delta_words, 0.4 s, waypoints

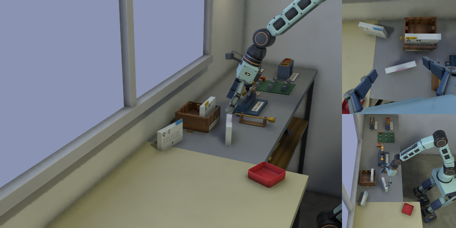R 213 615 1545, -39 92 6, 14 -1 99, 138. Base. Camera 1551, 0 39 92, 100 0 0

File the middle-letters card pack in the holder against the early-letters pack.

R right 1 down 78 near 3 tipaway 0
